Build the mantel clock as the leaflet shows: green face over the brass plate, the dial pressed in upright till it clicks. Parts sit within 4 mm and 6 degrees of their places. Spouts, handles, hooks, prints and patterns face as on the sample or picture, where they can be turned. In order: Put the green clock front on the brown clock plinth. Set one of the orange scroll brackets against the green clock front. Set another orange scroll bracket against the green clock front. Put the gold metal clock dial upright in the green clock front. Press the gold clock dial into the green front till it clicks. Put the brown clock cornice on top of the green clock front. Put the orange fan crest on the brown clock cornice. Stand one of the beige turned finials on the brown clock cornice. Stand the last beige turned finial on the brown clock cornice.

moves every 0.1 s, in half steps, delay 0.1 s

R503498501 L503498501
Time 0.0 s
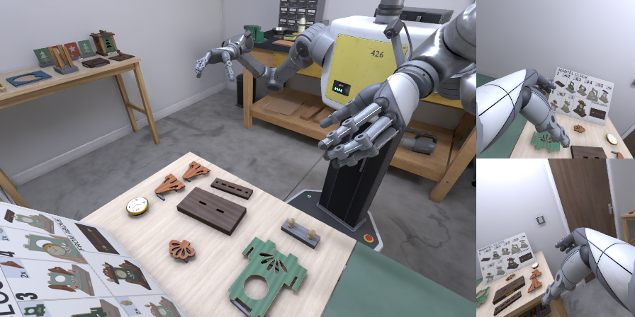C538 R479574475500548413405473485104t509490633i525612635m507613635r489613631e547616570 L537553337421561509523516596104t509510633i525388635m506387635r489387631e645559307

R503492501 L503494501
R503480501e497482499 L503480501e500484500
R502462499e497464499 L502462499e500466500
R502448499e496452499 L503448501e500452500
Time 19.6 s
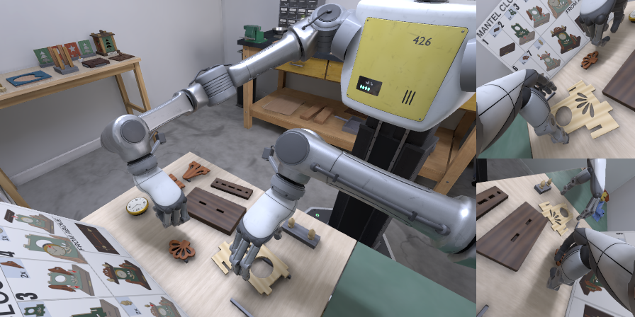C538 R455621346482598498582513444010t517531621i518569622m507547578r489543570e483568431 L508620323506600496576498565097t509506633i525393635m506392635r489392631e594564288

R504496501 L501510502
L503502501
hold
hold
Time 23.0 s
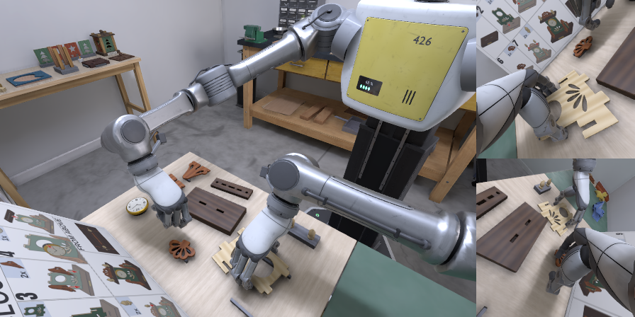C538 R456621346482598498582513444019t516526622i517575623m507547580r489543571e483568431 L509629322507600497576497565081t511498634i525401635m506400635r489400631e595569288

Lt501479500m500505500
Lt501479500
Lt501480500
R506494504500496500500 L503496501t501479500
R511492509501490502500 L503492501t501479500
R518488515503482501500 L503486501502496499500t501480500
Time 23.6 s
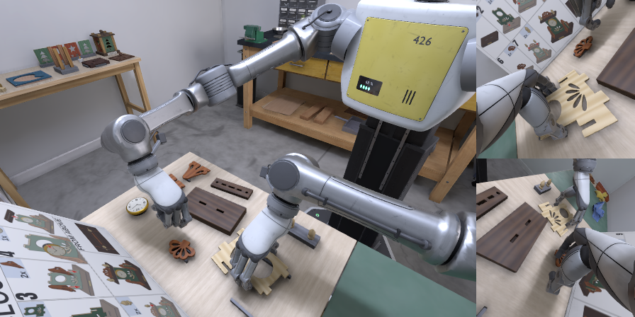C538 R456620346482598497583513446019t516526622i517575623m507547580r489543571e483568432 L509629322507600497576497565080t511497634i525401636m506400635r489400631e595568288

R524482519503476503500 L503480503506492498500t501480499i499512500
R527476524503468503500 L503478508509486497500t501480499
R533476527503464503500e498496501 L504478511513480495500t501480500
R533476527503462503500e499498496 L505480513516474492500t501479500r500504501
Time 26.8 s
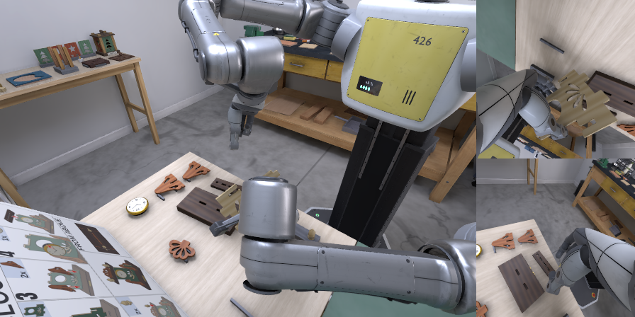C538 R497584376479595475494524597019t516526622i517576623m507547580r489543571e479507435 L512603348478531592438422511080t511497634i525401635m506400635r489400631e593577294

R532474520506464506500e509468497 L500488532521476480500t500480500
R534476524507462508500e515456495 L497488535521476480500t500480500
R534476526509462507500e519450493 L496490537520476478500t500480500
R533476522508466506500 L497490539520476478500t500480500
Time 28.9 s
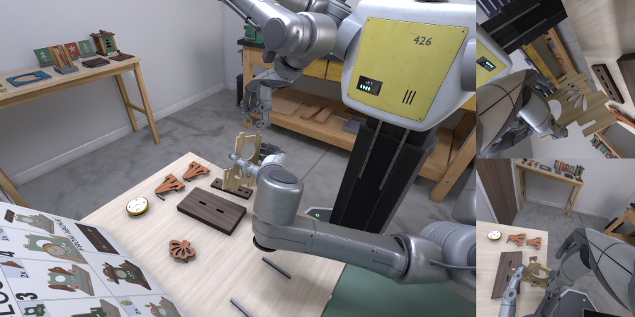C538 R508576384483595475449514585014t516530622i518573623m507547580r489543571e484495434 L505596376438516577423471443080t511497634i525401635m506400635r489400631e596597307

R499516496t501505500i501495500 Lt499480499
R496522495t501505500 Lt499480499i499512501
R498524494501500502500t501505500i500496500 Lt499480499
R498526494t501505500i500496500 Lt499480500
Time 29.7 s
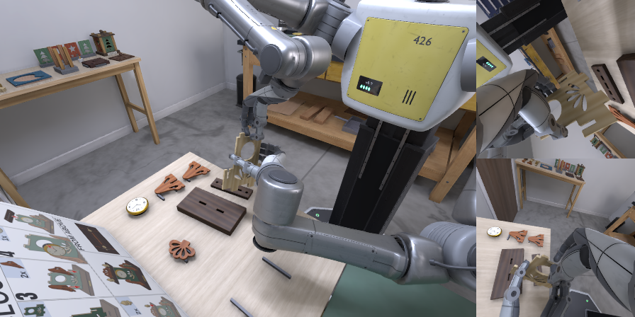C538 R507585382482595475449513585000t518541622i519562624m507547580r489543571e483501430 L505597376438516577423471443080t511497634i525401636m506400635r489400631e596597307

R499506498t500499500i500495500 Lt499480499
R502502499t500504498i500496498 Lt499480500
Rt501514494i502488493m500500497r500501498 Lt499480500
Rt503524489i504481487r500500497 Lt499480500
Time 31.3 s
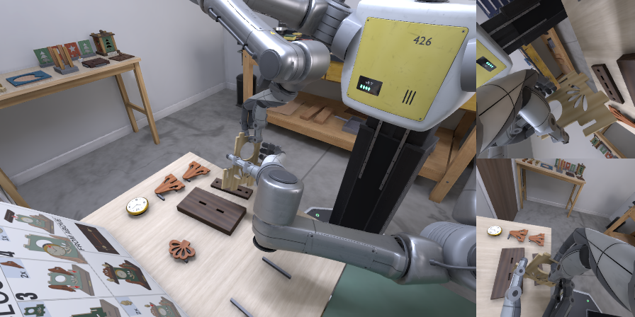C538 R506586382482595475449513585000t519544622i519560623m507548568r489545561e482501430 L505596376438516577423471444100t509507634i525391635m507391636r489391631e596597307

Rt503524487 L510496492r500499500
Rt503524487 L514494487
Rt503524487 L519494476499498498500
R500498500502502499500t503524487 L522494467499496496500
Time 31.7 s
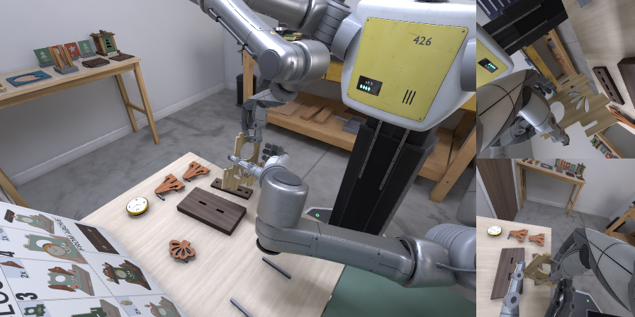C538 R506586382482595475449513585000t519544622i519560623m507549568r489547560e482501430 L508596373438517576423471443101t509508634i525391635m507391636r489390631e599597305

R496498495501508497500t503524487 L523494452495492493500
R491498493503516497500t503524487 L522496442494486489500
R485496488505524496500t502524487 L518498437494482487500
R480496484507530495500t502524487 L514498438493480486500
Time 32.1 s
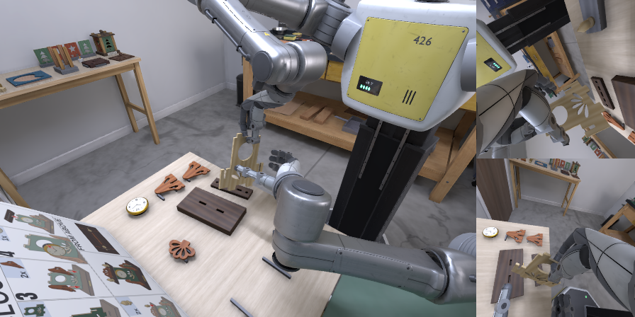C538 R504586380482596479459512590000t519544622i519560623m507549568r489547560e482503429 L512596361432524569427474437101t509508634i525391635m507391636r489390631e606594298

R474498481506534494500t502524487e502510487 L509498452494484489500
R473498484508534493500t502524487e505500483 L505498473497490492500
R473498484506536492500t502524487e509492482 L502500489499496496500
R474498481506536492500t502524487e506502481
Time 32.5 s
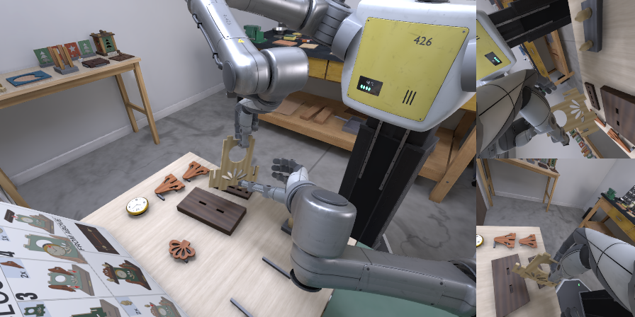C538 R499586376483598489483508598000t519544622i519560623m507549568r489547560e483503426 L512596354428530563430477432101t509508634i525391635m507391636r489390631e610592294

R472498480506536492500t502524487
R471498478506536494500t502524487
R471500478504536492500t502524487e504514480
R472500480504536492500t502524487e507508477
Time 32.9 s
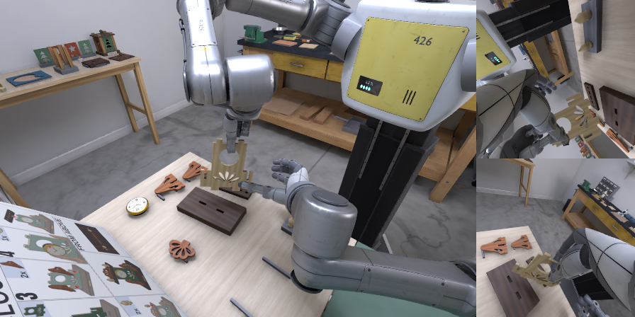C538 R493586372487599498510503599000t519544622i519560623m507549568r489547560e484506422 L512596354428530563430477432101t509508634i525391635m507391636r489390631e610592294

R471498478504536492500t502524487e507510477
R471500478504536492500t502524487
R471502476503536490500t502524487
R469504477503534490500t502524487
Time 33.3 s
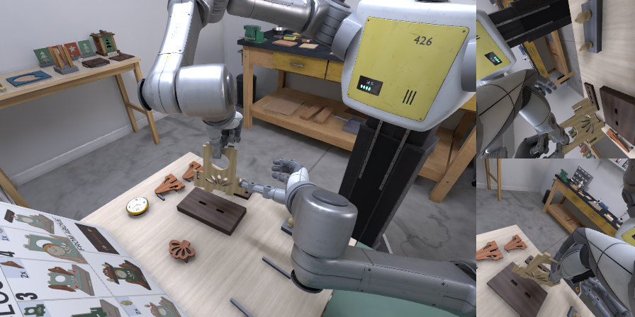C538 R487587367494600504536499593000t519544622i519560623m507549567r489547560e484509418 L513596354428530563430477432101t509508634i525391635m507391636r489390631e610592294

R469506479501534491500t502524487e503532473
R474508479502532493500t502524487e508526474
R480510484500526494500t502524487e506526475
R485512488501518496500t502524487
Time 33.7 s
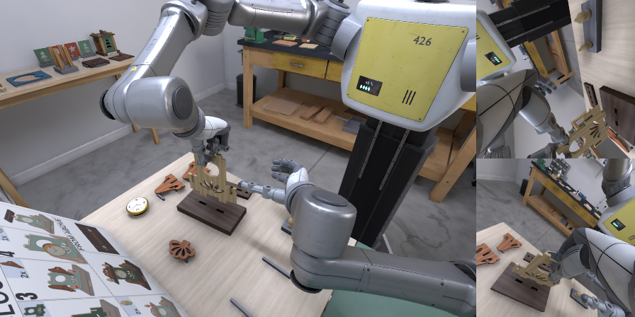C538 R481589363502600506555494583000t519544622i519560623m507549567r489547560e485514414 L512596354428530563430477432101t509508634i525391635m507391636r489390631e610592294

R492512494499510498500t502524487
R497510499t502524487
R501504502500500500500t502524487
R503500503500500500500t502524487
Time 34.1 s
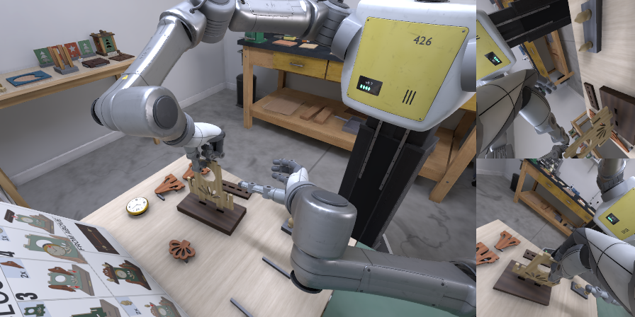C538 R480591362503600506559493580000t519544622i519560623m507549567r489547560e485517413 L512596354428530563430477432101t509508634i525391635m507391636r489390631e610592294

Rt502524487
Rt502524487
Rt502524487
Rt502524487
Rt502524487
R501498504t502524487
Rt502524487
Rt502524487
Rt502524487
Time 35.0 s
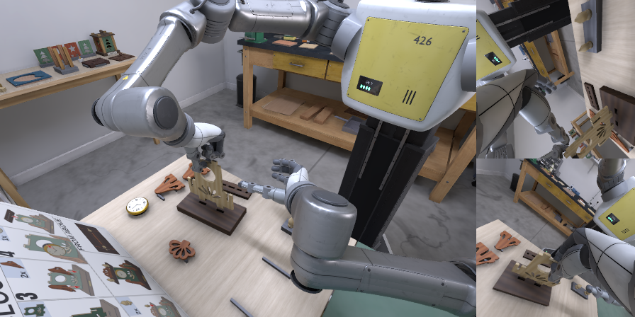C538 R480591362503600506559493580000t519544622i519560623m507549567r489547560e485517413 L512596354428530563430477432101t509508634i525391635m507391636r489390631e610592294

Rt502524487
Rt502524487
R503500501t502524487
R502504499498500501500t502524487
R500508500t502524487
R501510502t502524487
R503510501t502524487
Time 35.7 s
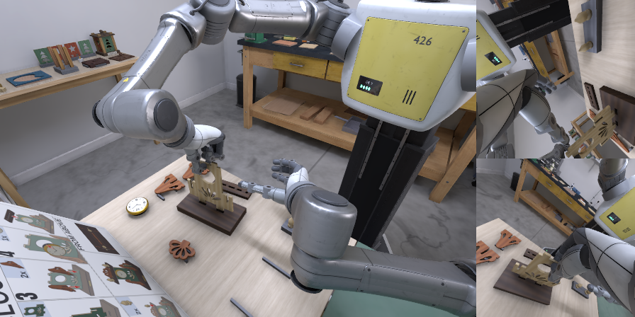C538 R479593361503600505559494580000t519544622i519560623m507549567r489547560e485518413 L512596354428530563430477432101t509508634i525391635m507391636r489390631e610592294

R503510501t502524487
R503510501t502524487
R503510501t502524487
R501510504t502524487
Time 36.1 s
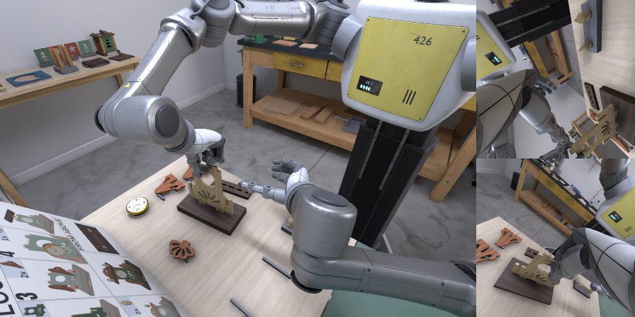C538 R480595361503600505559494580000t519544622i519560623m507549567r489547560e485520413 L512596354428530563430477432101t509508634i525391635m507391636r489390631e610592294

R501512504t502524487
R501512504t501524487
R503510501t501524488
R503508501t501524488
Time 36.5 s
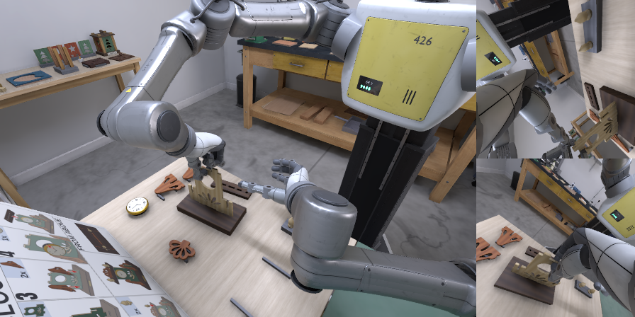C538 R479597361503600505559494580000t519544622i519560623m507549567r489547560e485521412 L512596354428530563430477432101t509508634i525391635m507391636r489390631e610592294

Rt501524488
Rt501524488
Rt501524488
Rt501524488
Rt501524488
Rt501524488 Li499500500m500501500
Rt501524488 Li497499500m499515499r500509501
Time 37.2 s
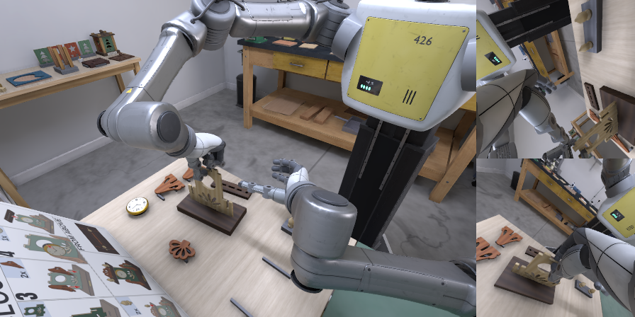C538 R480597361503600505559494580000t519544622i519560623m507549567r489547560e485521412 L513596354428530563430477432101t509508634i525391635m507391636r489390631e610592295

Rt501524488 Lt500501500i495498500m498546483r499539494
Rt501524488 Lt500502500i493498499m500558457r499560470
Rt501524488 Li494499499m501542450r500553444
Rt501524488 Lt500501500m502516463r501527452
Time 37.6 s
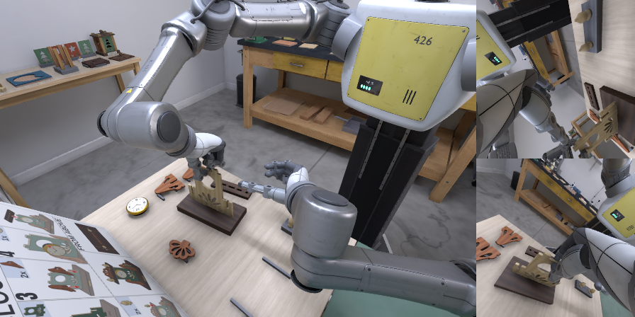C538 R480597361503600505559494580000t519544622i519560623m507549567r489547560e485521412 L513596354428530563430477432073t509509633i518390635m506450596r488451601e610592295

Rt501524488 Lt500501500r500506474
Rt501524488i505478485 Lr501500491
Rt501524488 Lr501499495
Rt500512495i502488494 L503498501502498499500t501495501i500502501
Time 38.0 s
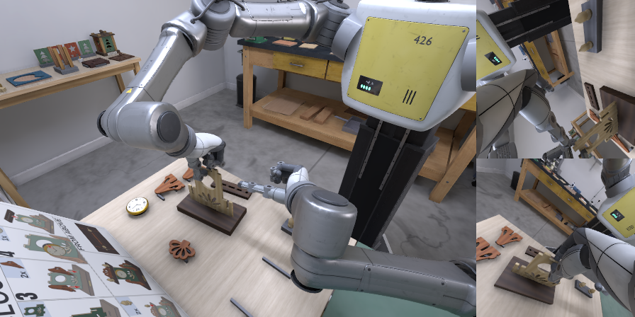C538 R480597361503600505559494580000t519544622i519560623m507549567r489547560e485521412 L513596354428530563430477432072t509510633i516391635m507453581r489457573e610592294

R503502503t500500501i500499500 L504496501503496497500t501492501i500506501
R503500503t500499500i500501500 L509496497509494495500t502489500i500509500
R501498502 L514494493514490493500t502489500i500510500
R501496502t500500499i500501500 L520492491521484488500t502490499i500509499
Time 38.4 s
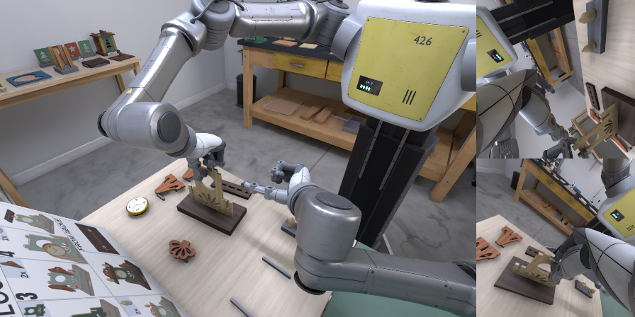C538 R479597361503600505559494580000t518542622i519561624m507549567r489547560e485521412 L514596353427529561433484428055t511498634i516401636m507453581r490456572e613594295

R503494503t500499500i500501500 L522488490525480487500t502491496i500509496
Rt499495500i499505500m500500501 L524488490527480486500t502491493i500510492
Rt499490500i499509500m500499505r500498505 L525488491528480488500t503490490i500510489
R501496502t498488500i499511500m500499506r500497507 L524490490528480488500t502490492i500509492
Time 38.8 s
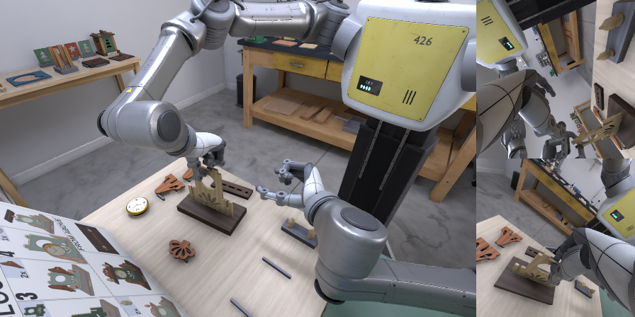C538 R480597362503600505559494580004t517537622i518566624m507549569r489546561e485521413 L518593350421526556443504418036t513485627i516414628m507453581r490456572e623600296

R501494502t498488500i499510500m500500506r500497507 L524490490530478488500t502490495i501509496
R503486501t498489500i498510500m500500506r500499506 L524490490530478488500t501492498i500504499
R503476501t498489501i498510501m500499506 L524490490528478488500i500503500e545534527
R501466502t498489504i499511504 L524488490528478488500t498505504i500504499
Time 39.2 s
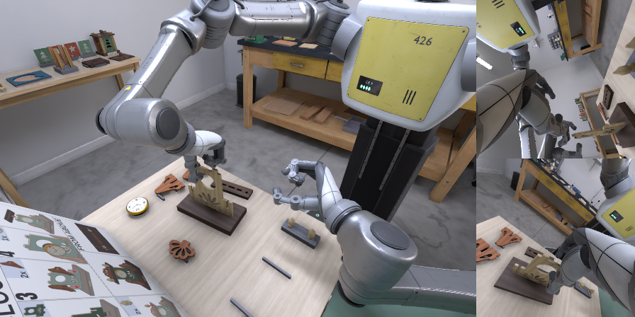C538 R480594361503600505559494580025t515523622i517580624m507548577r489543570e485519413 L523591347415523548458526413022t515475622i517422624m507453581r490456572e634606300

R500458500t498489507i500511507m500499503r500500501 L522488490528478488500t499495502i502514496m500500497r500500498
R499454509498498501500t497489507i500509507r500500501 L522488490528478488500t499505499i500501500m500501500r499500500
R495454523497496503500t499494505 L522488490528480488500t500501497
R490460544496490506500i500501502 L523488492530480490500t500502498i499494502r500500501
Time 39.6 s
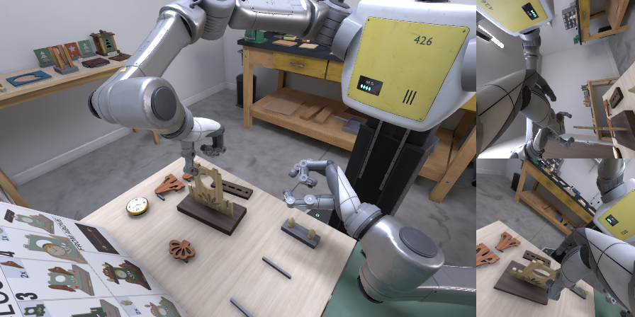C538 R479586363502600504558495581043t512510630i516592632m507547580r489543571e484514416 L527589344411522539475547415022t515478623i517426623m507453580r489456571e644612305

R487470561494482508500t500499501 L521488495530478490500t500496499i500501500
R486488575494474508500t500500501e487458561 L521488495528476490500t501486497i502512496m500499498r500500498
R484504575496468508500t500500499 L521488495528478490500t500499500i500499500m500499500r500501500
R484518569498464507500t500500499 L521488493528478490500t500501501
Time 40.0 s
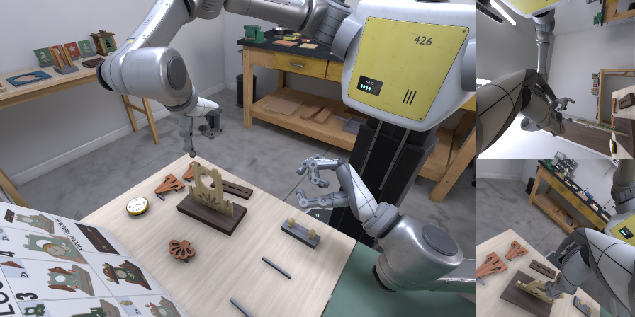C538 R476583376496600500544502590043t512510632i516592633m507547580r489543571e482504429 L531586342407523529492565424012t516470621i518431622m507453579r489456570e654616312

R486528558499462504500 L521488493528478490500i499493502m500500501r500500501
R488532551501460504500 L521486493528478490500
R489534546503460503500 L520486495531478491500
R490534544503462503500 L520486495531478491500
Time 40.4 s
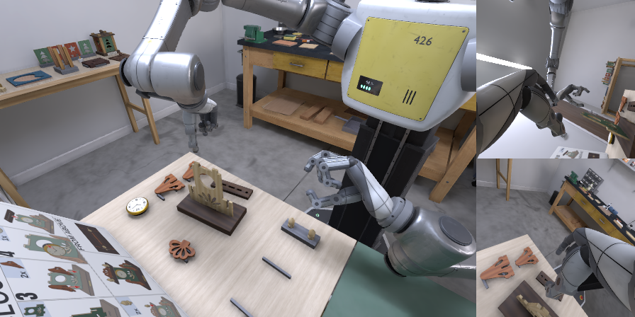C538 R472589387493600498516503599043t512510631i516592633m507547580r489543571e480503437 L535584340405525519509579440020t516475623i517424624m507453580r489457571e663619319

R492536539503462501500 L520486497529478492500
R491536535503462501500 L520486497529480492500
R490536533503460501500 L518486498529480492500
R490536533503460501500 L516486499527480493500
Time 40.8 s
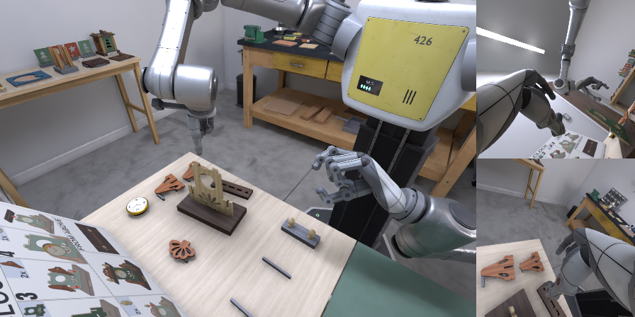C538 R470597394493600498488501599043t512510631i516592633m507547580r489543571e479504441 L538582339405528511522589460020t516475623i517424624m507453580r489456571e670621325

R490536531503460501500 L515486501523482494500
R491536529502462499500e498504507 L513488502519486493500
R492538526502462499500 L509492501513490495500
R492538526504462499500 L506496500
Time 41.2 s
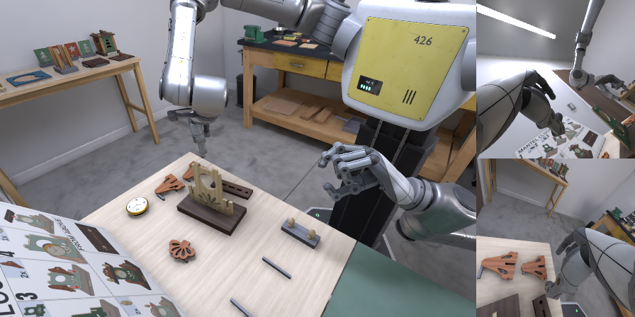C538 R468605400494600497461500592043t512510631i516592633m507547580r489543571e478505445 L541580338405532505530592476020t516475623i517424624m507453580r489456571e674620326

R492536526504460499500
R491536524502460499500
R491536522499462498500
R492536520501466497500
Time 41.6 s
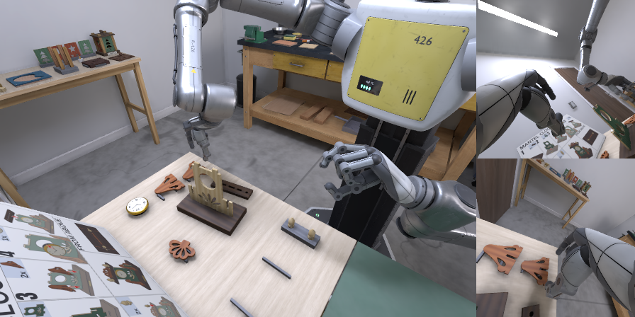C538 R466613405496600498437499577043t512510631i516592633m507547580r489543571e477507449 L541580338405531505530593477020t516475623i517424624m507453580r489456571e674620327

R493536517502472499500
R496530512500480500500
R498522507500490500500
R501512504500496500500
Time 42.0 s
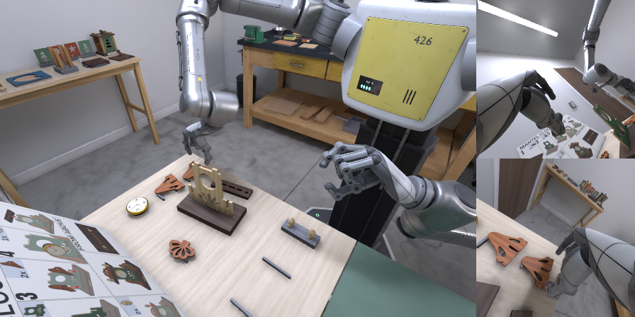C538 R464620407497600498426499567043t512510631i516592633m507547580r489543571e476509450 L541580338405531505530593476020t516475623i517424624m507453580r489456571e674620326

hold
hold
hold
R500502500
R500508500
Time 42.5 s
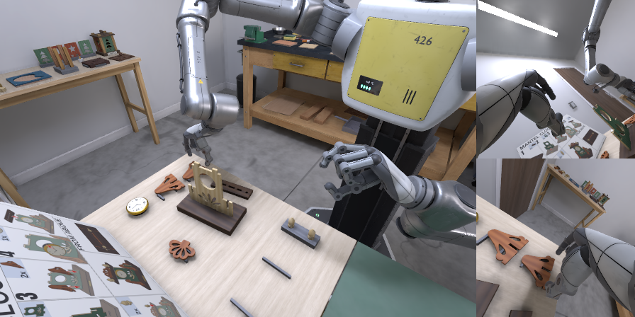C538 R464621407497600498425499566043t512510631i516592633m507547580r489543571e476510450 L541580338405531505530593476020t516475623i517424624m507453580r489456571e674620327

R500514500
R502518499498500501500
R502520499
R500518500
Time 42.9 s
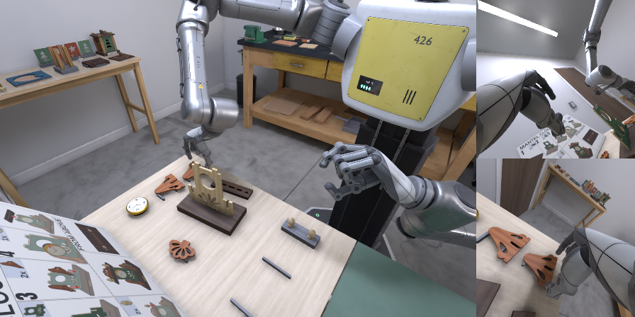C538 R464625407497600497425500566043t512510631i516592633m507547580r489543571e476513449 L541580338405531505530593476020t516475623i517424624m507453580r489456571e674620326

R500516500
R500512500
R503508501
R503504501
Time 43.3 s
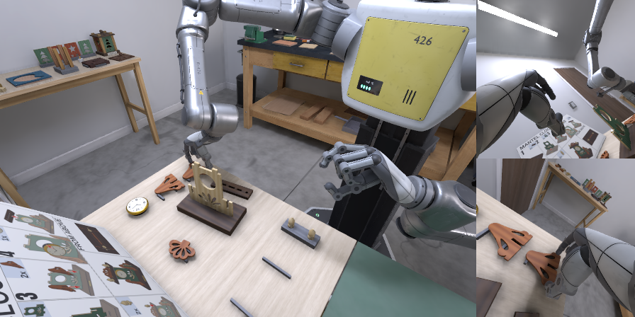C538 R464628407497600497425500566043t512510631i516592633m507547580r489543571e475515448 L541580338405531505530593476020t516475623i517424624m507453580r489456571e674620326

hold
hold
Rt500500501
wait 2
R502500499
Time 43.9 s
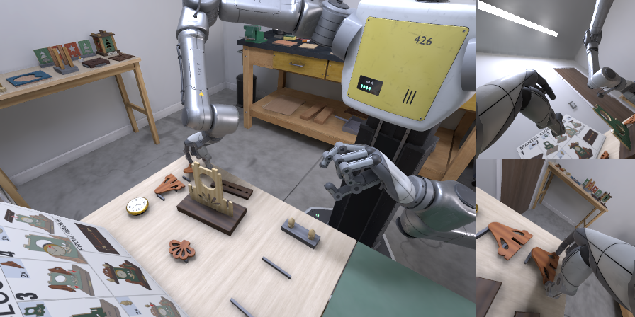C538 R464628407497600497425500566043t512510632i516592633m507547580r489543571e475515448 L541580338405531505530593476020t516475623i517424624m507453580r489456571e674620327

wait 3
R500502500t501502497i500496497
Rt501506493i500493493
Rt502509491i500492493
R503498501t501505498i501497501
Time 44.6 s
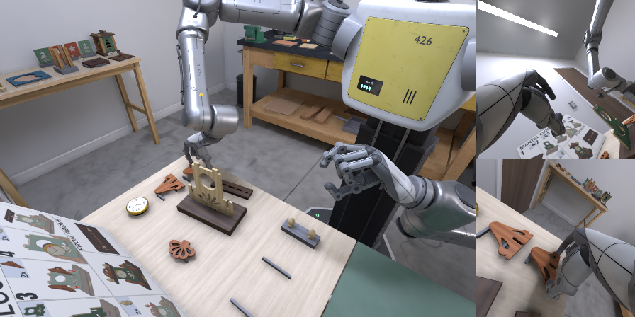C538 R464629407497600497425500566038t513514626i515590627m507547580r489543571e475516447 L541580338405531505530593476020t516475623i517424624m507453580r489456571e674620327

Rt499504503i501493503m500500498r500500498
Rt500508500i501490498m500500496r500500497
Rt500509498i501488495r500500497
Rt500509497i501491496m500500496r500500497
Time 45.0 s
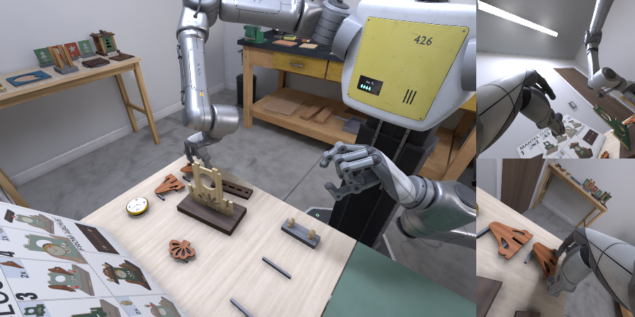C538 R464628407497600497425500566023t515523626i517577626m507547577r489544569e475515447 L541580338405531505529593476020t516475623i517424624m507453580r489456571e674620327

Rt500506497i501493495m500500497r500500497
Rt499495497i499506498m499500504r500500504
Rt499494498i499508500
Rt499494499r500500504
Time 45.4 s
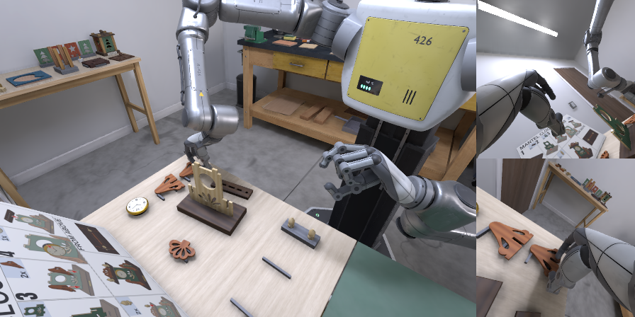C538 R464628407497600497425500566024t515522622i517578623m506546579r489543570e475515447 L541580338405531505530593476020t516475623i517424624m507453580r489456571e674620327

hold
Ri500501500
hold
hold
